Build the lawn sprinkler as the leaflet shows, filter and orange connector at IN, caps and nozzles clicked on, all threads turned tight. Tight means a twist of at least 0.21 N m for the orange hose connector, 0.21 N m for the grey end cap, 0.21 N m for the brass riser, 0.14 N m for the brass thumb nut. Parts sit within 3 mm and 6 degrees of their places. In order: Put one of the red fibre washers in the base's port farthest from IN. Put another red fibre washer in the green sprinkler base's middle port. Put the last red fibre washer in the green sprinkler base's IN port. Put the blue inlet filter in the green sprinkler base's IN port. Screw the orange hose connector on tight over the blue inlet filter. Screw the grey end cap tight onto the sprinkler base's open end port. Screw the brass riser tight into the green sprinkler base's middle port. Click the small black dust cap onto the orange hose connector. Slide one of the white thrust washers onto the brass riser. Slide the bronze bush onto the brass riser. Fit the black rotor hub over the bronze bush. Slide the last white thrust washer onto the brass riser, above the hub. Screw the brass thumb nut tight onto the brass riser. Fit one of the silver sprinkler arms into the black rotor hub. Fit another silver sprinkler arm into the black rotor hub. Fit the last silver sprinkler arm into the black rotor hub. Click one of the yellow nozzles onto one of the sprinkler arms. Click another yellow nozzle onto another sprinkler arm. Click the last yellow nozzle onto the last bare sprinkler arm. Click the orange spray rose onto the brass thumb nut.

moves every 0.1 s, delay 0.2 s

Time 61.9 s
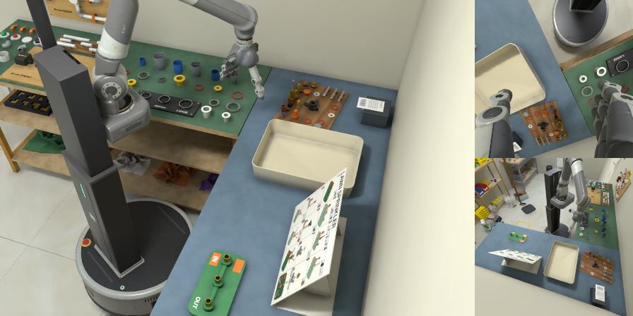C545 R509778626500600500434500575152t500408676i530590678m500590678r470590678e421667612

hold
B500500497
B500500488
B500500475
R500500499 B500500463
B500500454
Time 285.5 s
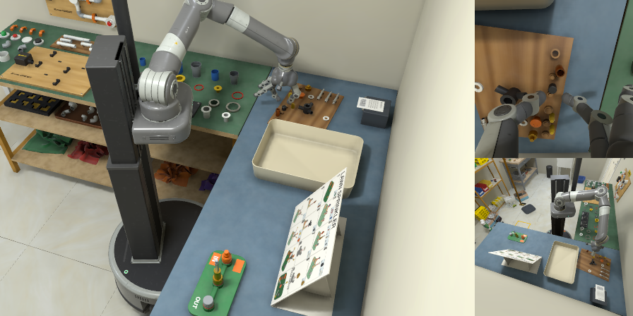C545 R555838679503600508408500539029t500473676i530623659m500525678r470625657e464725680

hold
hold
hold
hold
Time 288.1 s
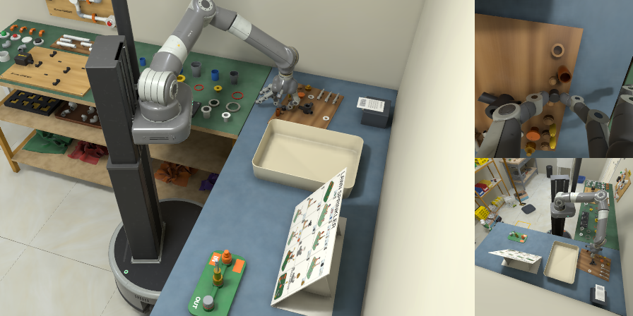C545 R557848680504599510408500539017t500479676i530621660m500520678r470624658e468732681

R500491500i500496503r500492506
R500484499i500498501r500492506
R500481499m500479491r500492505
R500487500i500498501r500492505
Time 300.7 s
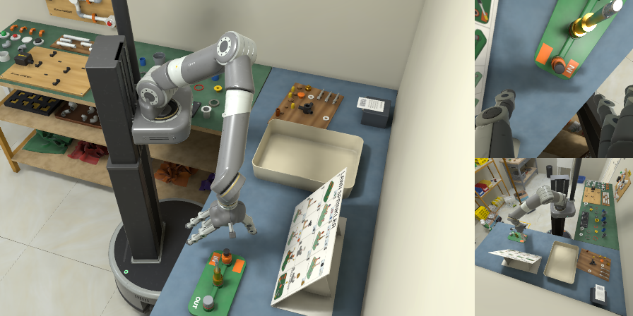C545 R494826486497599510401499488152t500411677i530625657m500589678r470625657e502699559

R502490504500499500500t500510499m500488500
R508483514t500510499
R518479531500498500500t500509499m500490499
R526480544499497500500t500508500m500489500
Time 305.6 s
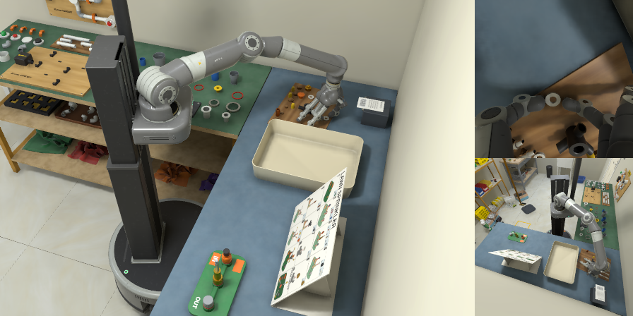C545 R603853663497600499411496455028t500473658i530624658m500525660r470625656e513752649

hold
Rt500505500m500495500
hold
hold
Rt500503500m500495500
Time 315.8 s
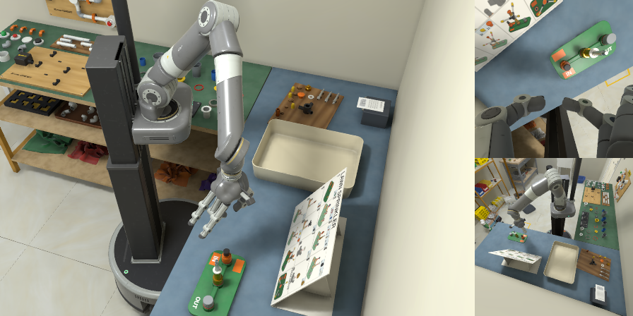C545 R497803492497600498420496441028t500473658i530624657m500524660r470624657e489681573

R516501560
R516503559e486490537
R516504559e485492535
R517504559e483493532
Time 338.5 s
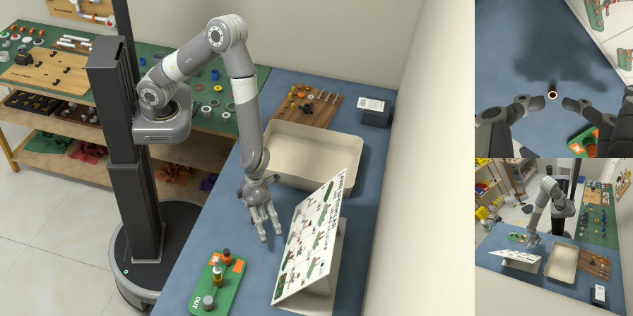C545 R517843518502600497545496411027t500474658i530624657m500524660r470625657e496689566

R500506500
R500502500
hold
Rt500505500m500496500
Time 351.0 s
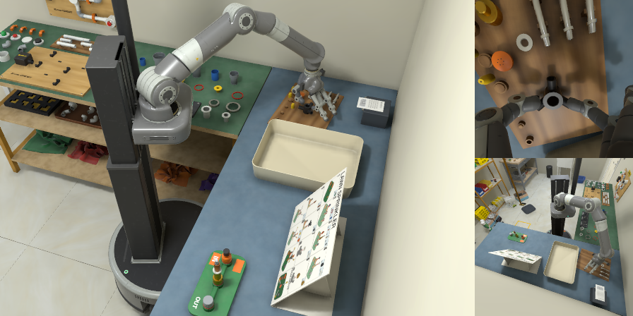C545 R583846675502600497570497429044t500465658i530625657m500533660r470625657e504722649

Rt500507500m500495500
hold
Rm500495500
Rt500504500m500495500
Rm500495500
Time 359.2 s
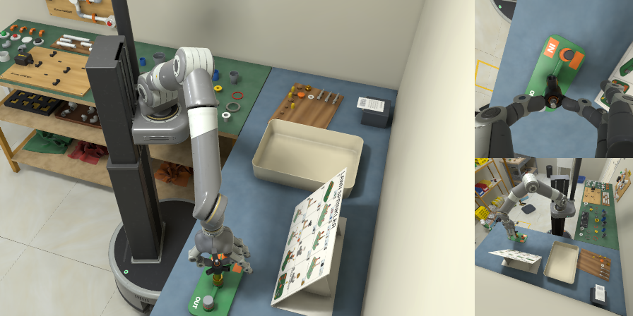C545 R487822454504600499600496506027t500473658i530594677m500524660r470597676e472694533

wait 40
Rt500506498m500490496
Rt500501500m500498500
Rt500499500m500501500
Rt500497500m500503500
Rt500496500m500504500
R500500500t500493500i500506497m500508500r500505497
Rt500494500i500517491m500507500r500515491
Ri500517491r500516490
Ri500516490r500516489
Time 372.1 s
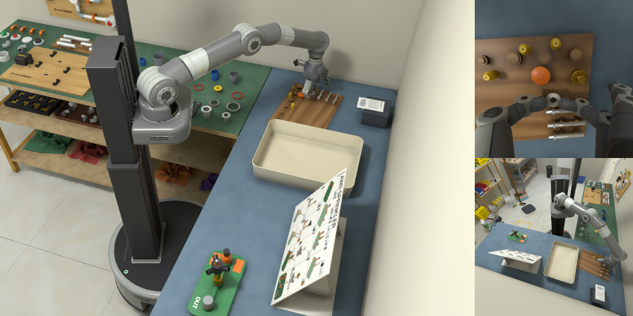C545 R591846702502600503554496584020t500477658i530605671m500520660r470603672e512743649

R497483492i500498501
R493476482
R488474472
R485472464e489446484
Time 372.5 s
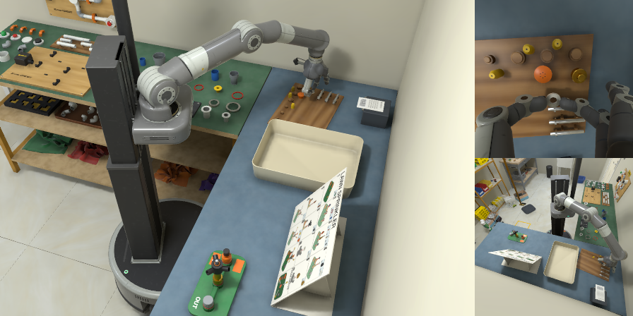C545 R590843701503600503554496584020t500477658i530602673m500520660r470601673e511738648

R483474456
R480476451
R478478446
R478480444
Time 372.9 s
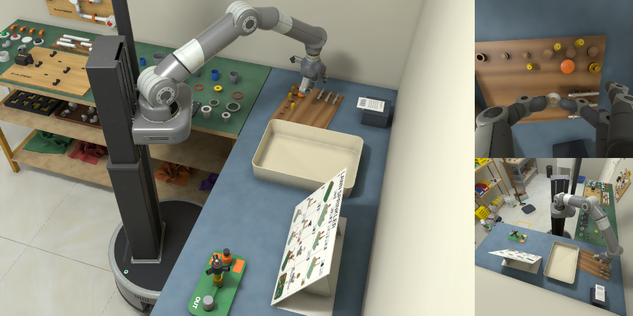C545 R584831686503600504554495584020t500477658i530601673m500520660r470601673e507715640

R478482444
R478484444
R477485444
R477486444
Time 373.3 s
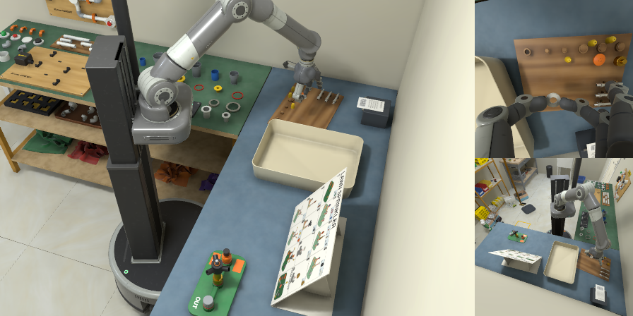C545 R574822662503600504554495584020t500477658i530601673m500520660r470601673e499695626

R477486443
R478487442
R478488442
R477489443
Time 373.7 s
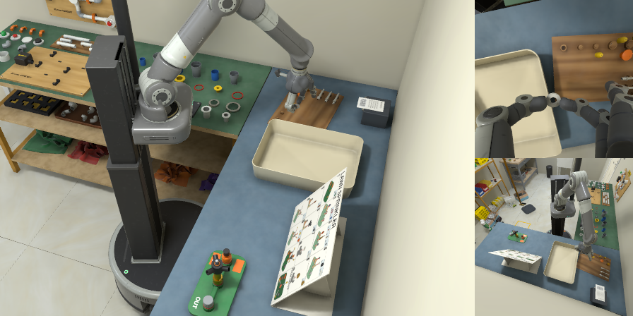C545 R563816637503600504554495584020t500477658i530601673m500520660r470601673e490682613

R477490443
R477490443
R477490443
R477491443
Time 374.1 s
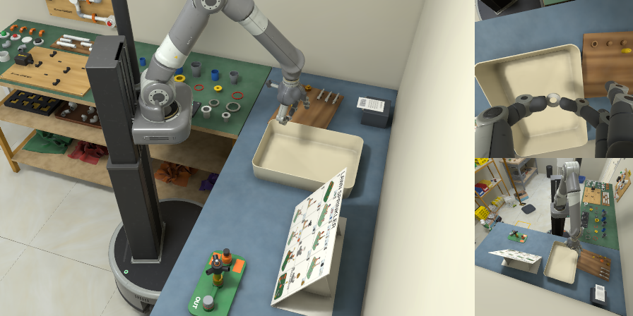C545 R553811612503600504554495584020t500477658i530601673m500520660r470601673e480673601

R477492443
R478492443
R478493442
R477493442
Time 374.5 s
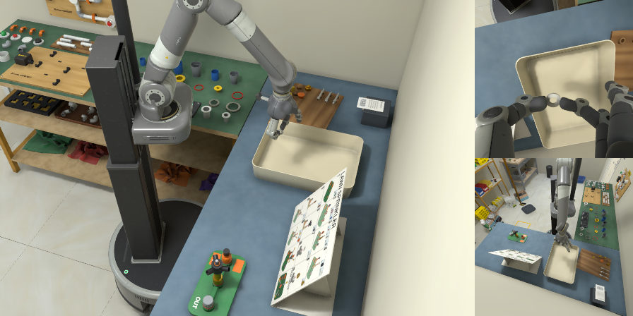C545 R542807587503600503554495584020t500477658i530601673m500520660r470601673e470668592

R476494443
R477494443
R477495443e495499490
R477495442
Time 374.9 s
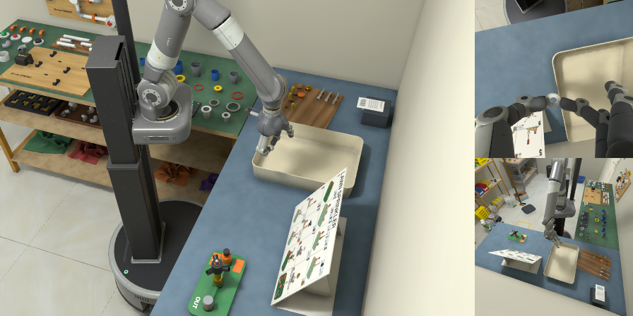C545 R531804561503600504554495584020t500477658i530601673m500520660r470601673e463666585

R477496443
R477497442499501500500
R477497442
R477498442
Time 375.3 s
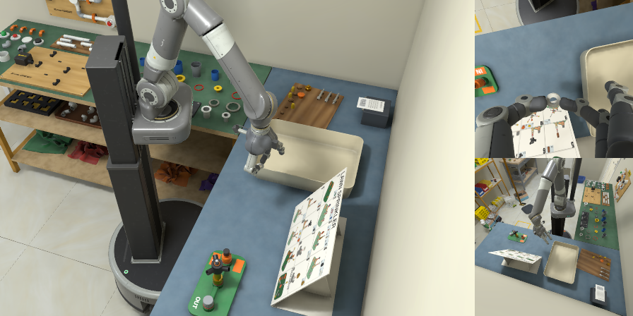C545 R521801536503600504554496584020t500477658i530601673m500520660r470601673e461666579

R477499443
R477499443
R477500442
R476502442
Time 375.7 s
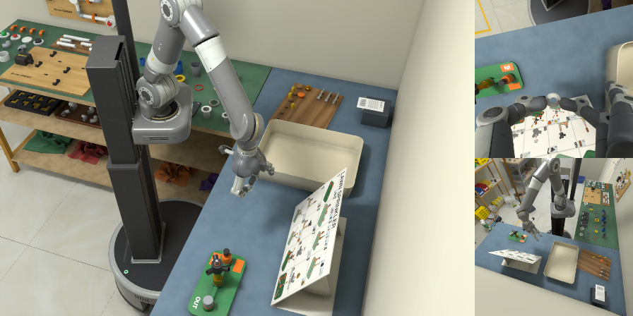C545 R510801510503600503555496584020t500477658i530601673m500520660r470601673e463669569

R477504443499500500500
R477506443
R477509444
R477513445
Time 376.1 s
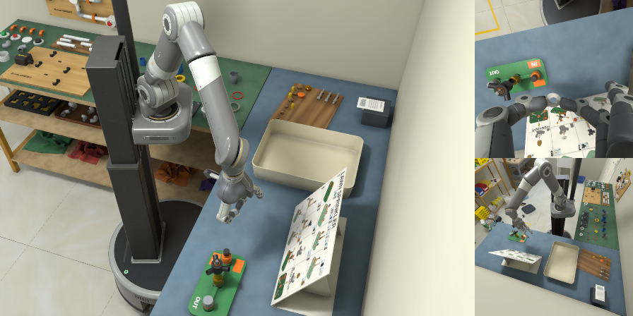C545 R499801485503600503555496584020t500477658i530601673m500520660r470601673e465675556

R479519448
R483523458
R491521476e504518480
R497515491e505510492
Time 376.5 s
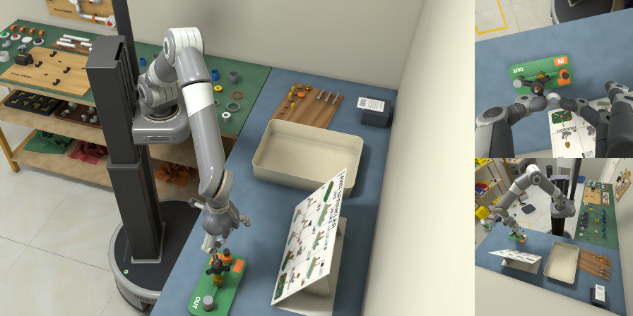C545 R489807460503600503555496584020t500477658i530601673m500520660r470601673e466685539

R500507499
hold
hold
hold
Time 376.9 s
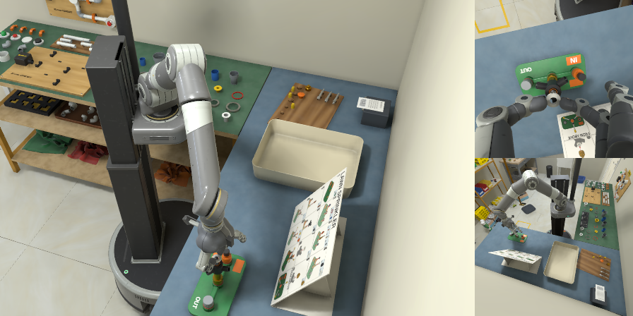C545 R486814454503600503555496584020t500477658i530601673m500520660r470601673e467691533

hold
R500503501
R500507501500500499500
R501509501
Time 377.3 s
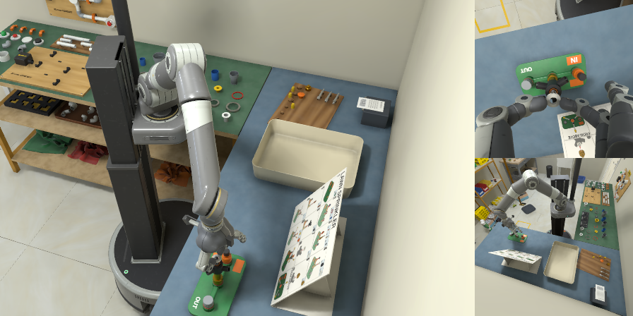C545 R486814454503600502555496584020t500477658i530601673m500520660r470601673e467691533

R500510501
R500511501
R500511500
R500507500
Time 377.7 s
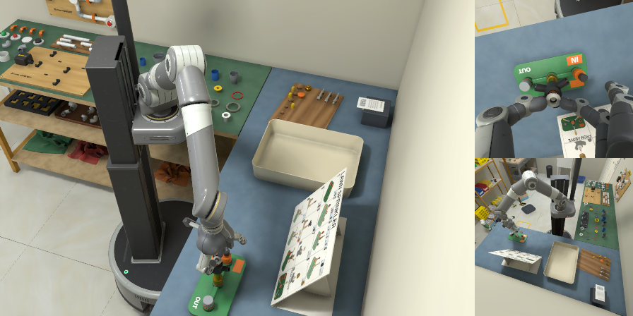C545 R486818454504600502555496584020t500477658i530601673m500520660r470601673e467692532

hold
hold
R500500500
hold
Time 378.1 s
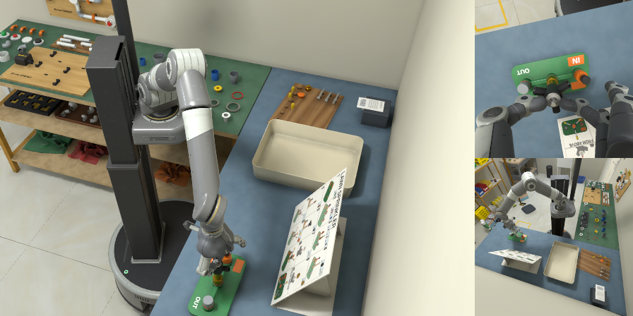C545 R486821454504600503555496584020t500477658i530601673m500520660r470601673e467693530

Rt500502499m500498499
Rt500499500m500499500
Rt500498500m500502500
Rt500497500m500503500
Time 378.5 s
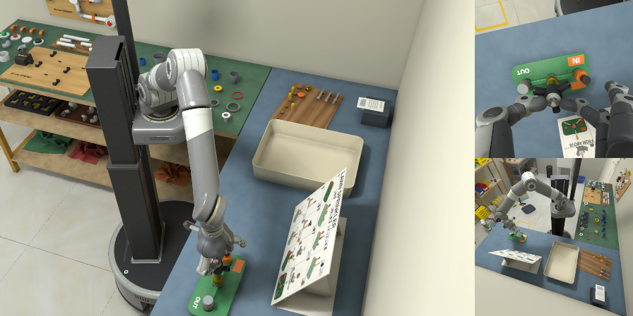C545 R486821454504600502555496584020t500477658i530601673m500520660r470601673e467694530

Rt500497500i500503498m500505500r500503498
Ri500513492r500513492
Ri500516490r500516490
Ri500516489r500515490
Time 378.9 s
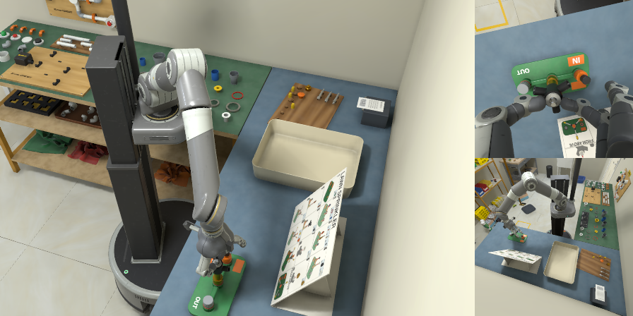C545 R486821454504600502555496584025t500474658i530601673m500522660r470601673e467694530

Ri500512491r500512491
Ri500508493r500509493
R500495500
R500488500i500503497
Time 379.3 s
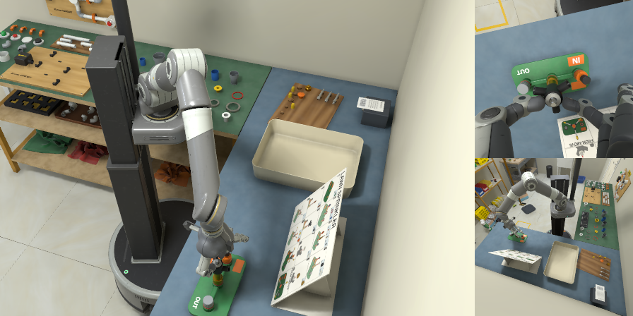C545 R486821454504600502555496584028t500473657i530619662m500524660r470618662e467694530

R504478510t500496500m500504500r500501499
R510469526r500501499
R515467541
R519475551
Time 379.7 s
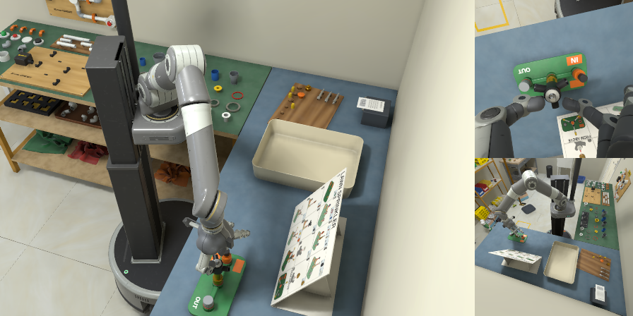C545 R487816455504600502555496584029t500473657i530624657m500525660r470624658e467690533

R521484556
R522490558
R522492559
R522494559
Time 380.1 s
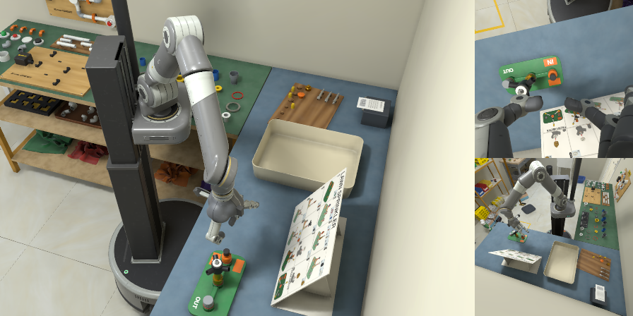C545 R495805476504600502555496584035t500469657i530624657m500528660r470625657e465678550

R522496559
R522497559501499500500
R522498559501498500500
R522499559501496499500
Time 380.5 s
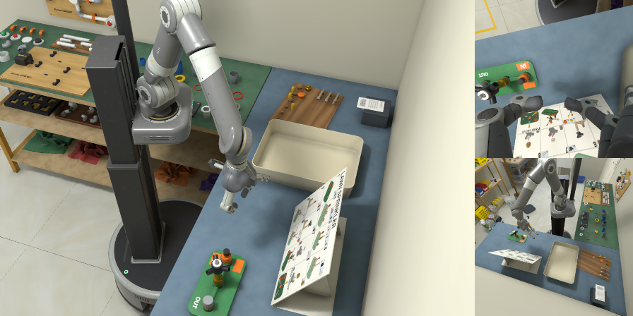C545 R505802502504600502555497584036t500469657i530624657m500528660r470625657e462670566

R522500559501494499500
R522501559501493499500
R522502559501492498500
R522502559500492498500
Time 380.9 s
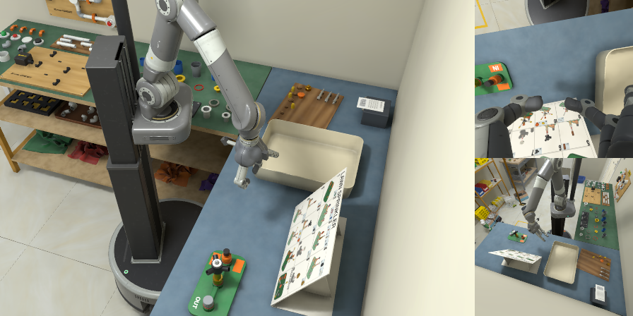C545 R515801528505600502550496587036t500469657i530624657m500528660r470625657e459666577

R522503558500491498500
R522503558501491498500
R522504559501492498500
R521504559500492498500
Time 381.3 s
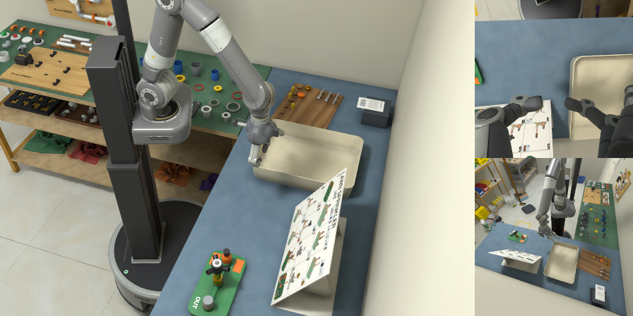C545 R526802555507600502539496592036t500469657i530624657m500528660r470625657e458664584

R521505559500491497500
R522505558501491497500
R522506558501491498500
R522507558500491498500e519506517
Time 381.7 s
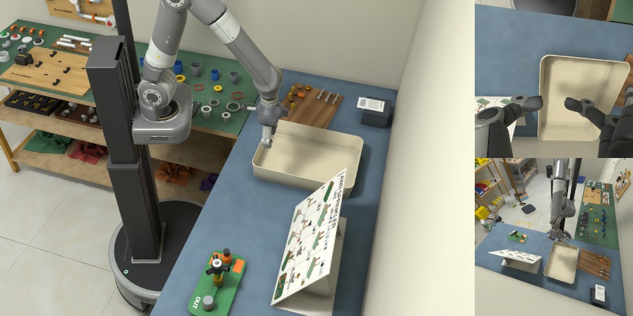C545 R535804581509600503526495596036t500469657i530624657m500528660r470625657e461665590

R522507559500492497500e520507520
R522507558500492497500e520509519
R522508557500491498500e521511519
R522509558500491498500
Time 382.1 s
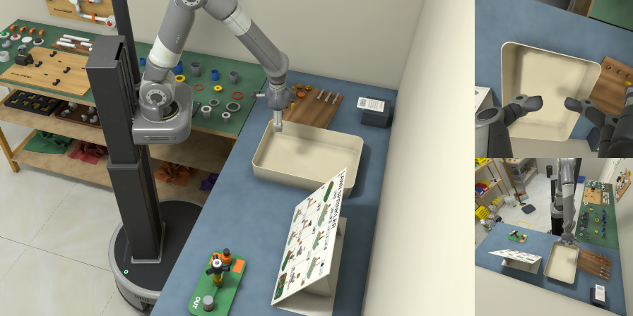C545 R546807607512599503513495599036t500469657i530624657m500528660r470625657e469668597

R522509558500491497500
R521509558500492497500
R521510558500492497500
R522511558500493497500
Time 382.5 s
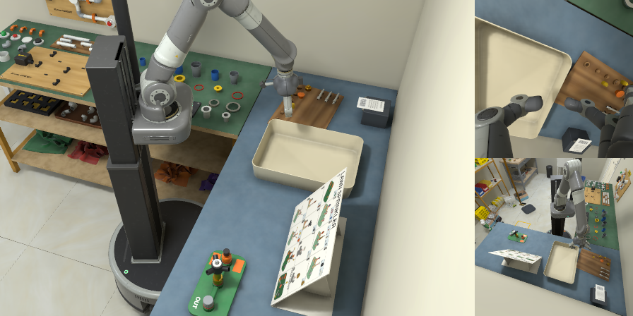C545 R556811632514599504500496600036t500469657i530624657m500528660r470625657e479674606

R522512557500495498500
R522512557500496499500
R522513557
R522515556
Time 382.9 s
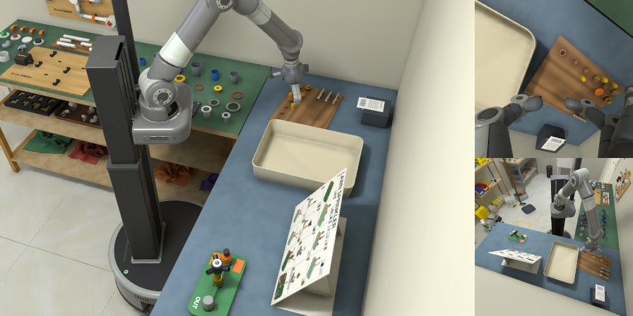C545 R565816658516599505490497599036t500469657i530624657m500528660r470625657e489683619

R521516556
R521517556e514539535
R522519554e513544535
R521522553
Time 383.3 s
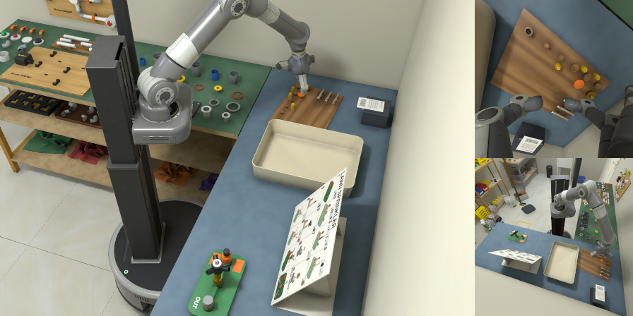C545 R575823684516599505488497599036t500469657i530624657m500528660r470625657e498698634

R519525548
R517527541
R515528534
R511525522
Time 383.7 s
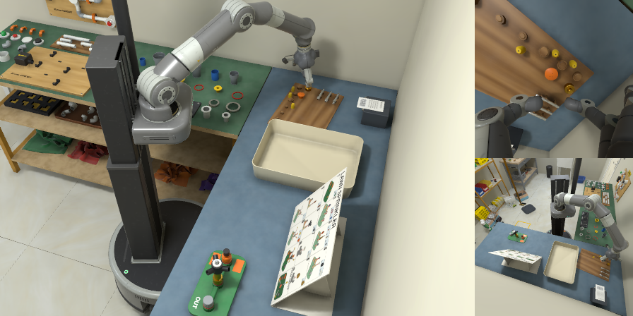C545 R584832707516599504488497599036t500469657i530624657m500528660r470625657e504720649

R506520510
R503510502
hold
hold
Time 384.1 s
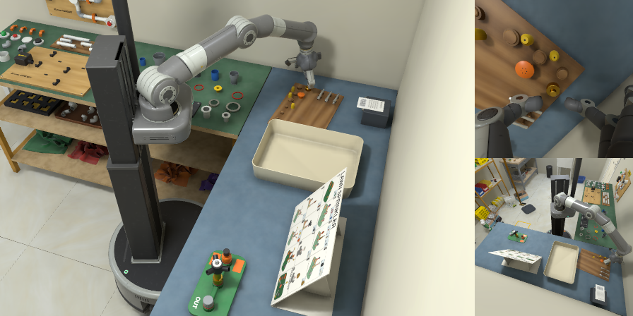C545 R588843718516599505488497599036t500469657i530624657m500528660r470625657e506740655

hold
hold
hold
R501499500
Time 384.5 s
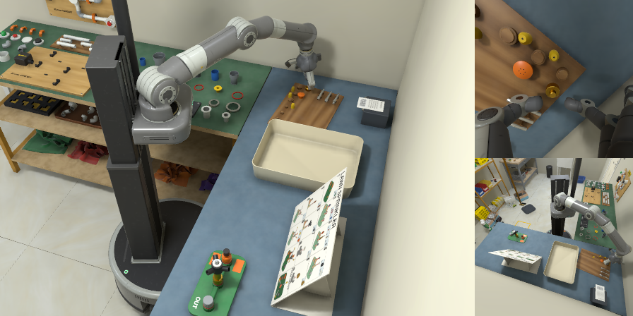C545 R588844718517598505488497599036t500469657i530624657m500528660r470625657e506740655

hold
hold
hold
R500508499
R499516499
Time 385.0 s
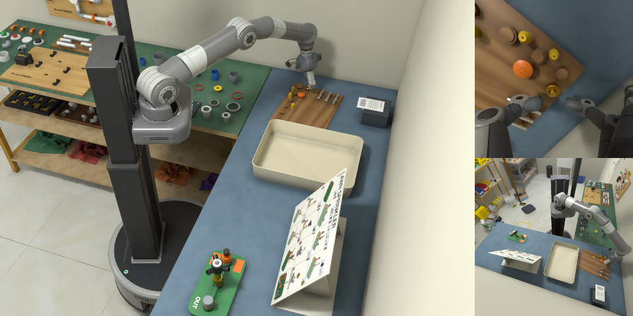C545 R589844718517598505488497599036t500469657i530624657m500528660r470625657e507740655

R499521499
R500519500
R500513500
R500506500
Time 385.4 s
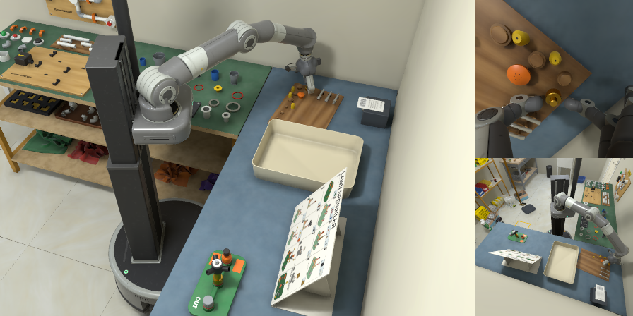C545 R589851718516599505488497599036t500469657i530625657m500528660r470625657e507744655

hold
Rt500506501m500496500
Rt500507501m500495500
Rm500495500
Rt500500501m500495500
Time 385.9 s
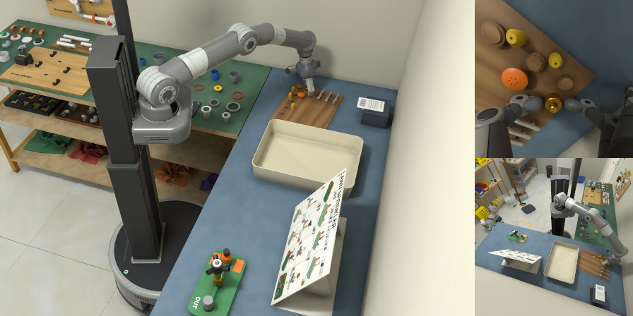C545 R589853718517598505488497599035t500470657i530625657m500528660r470625657e507747655

Rt500499499m500497498
Rt500502498i500495505m500492496r500495505
Rt500506496i500493506m500487493r500493506
Rt500508497i500493506m500487494r500493506
Rt500509497i500490508m500487495r500492506
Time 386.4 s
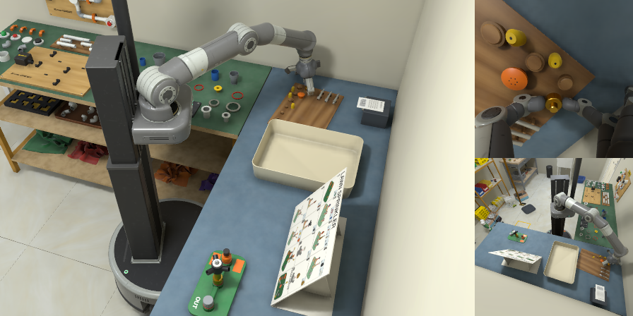C545 R589853718517598505488497599026t500474657i530624657m500523660r470624657e507747655

R500498500t500506498i500493505m500491497r500492506
R500496500t500503499i500495504m500495499r500492506
R500493500t500503499i500497502m500494498r500492505
R500490500t500504498m500492496r500492505
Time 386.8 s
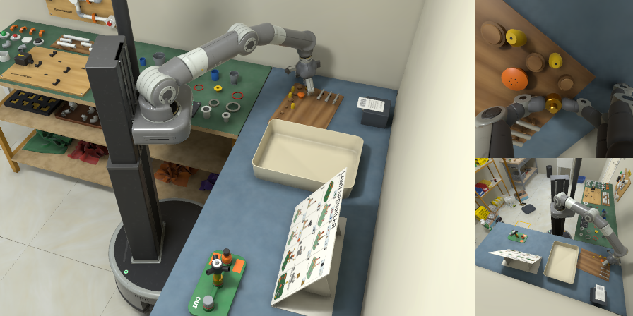C545 R589853718516599505488497599024t500475657i530611668m500522660r470615665e507747655

R500485500t500503499m500494497r500492505
R500484499i500499501r500492505
R500489499t500504498i500498501m500493497
Rt500505498i500499501m500492496r500497501
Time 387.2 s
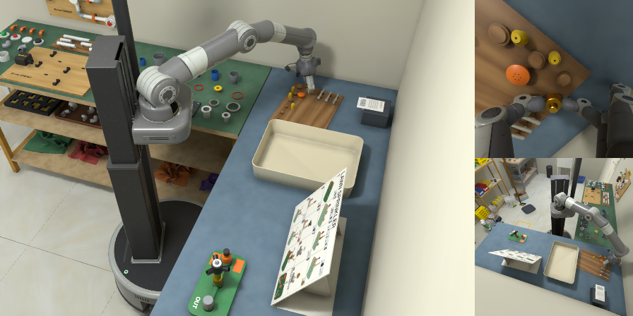C545 R589849718517598505488497599025t500474657i530608670m500522660r470605671e507743655

Rt500506498m500490496
Rt500507497i500503498m500489495r500499500
R500498500t500508496m500487494r500497501
R500492500r500496502
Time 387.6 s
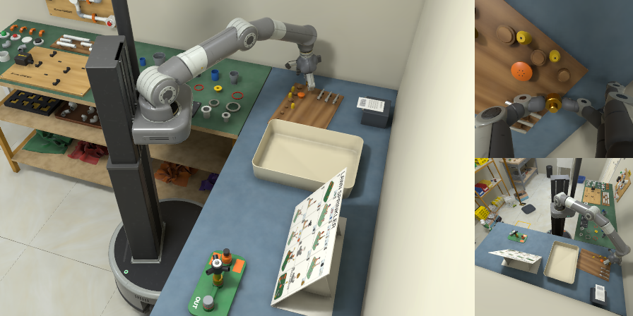C545 R589846718517598505488497599025t500474657i530604673m500522660r470599674e507741655

R499483498t500509496m500486493r500496502
R495472487r500497501
R490463474500501500500
R486464463
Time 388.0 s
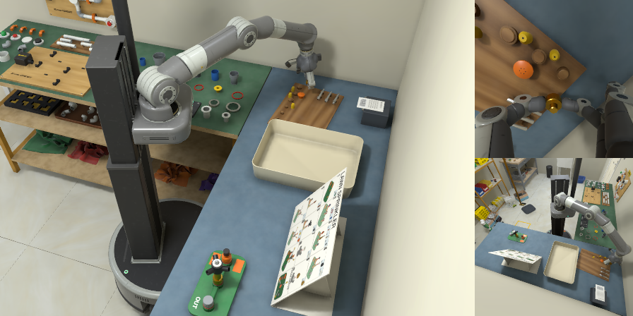C545 R589843718517598505488497599024t500475657i530605673m500522660r470596676e506739654

R483470456500501500500
R481476450500502501500
R480478446499502501500
R479480444499502501500
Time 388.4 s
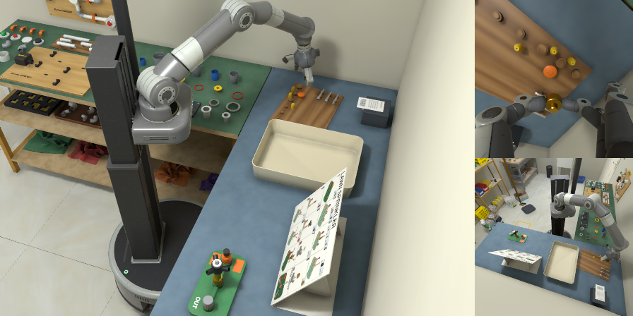C545 R583828703518598506489496599024t500475657i530605673m500522660r470594676e502713645

R478481443499502501500
R478483442499502501500
R479485442499502501500
R479486442499502501500
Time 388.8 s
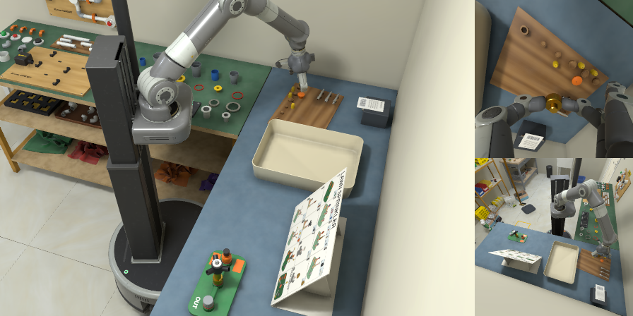C545 R573819679518598505492496600024t500475657i530605673m500522660r470594676e495693631

R479487442499502501500
R478488442499502501500
R478489441e476479473
R479489441500502501500e475481475
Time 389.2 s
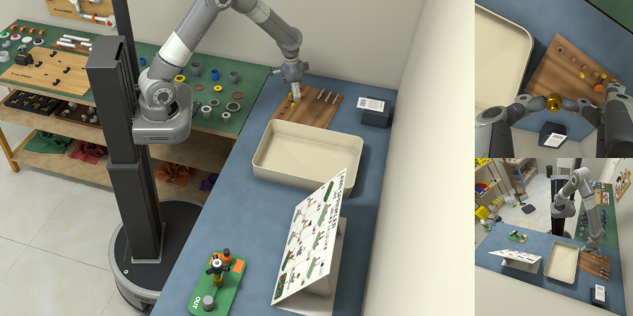C545 R563813653518598504495497600024t500475657i530605673m500522660r470594676e485679616

R478489442e475483474
R479490441499502501500
R479491441499502501500
R478492441499502500500
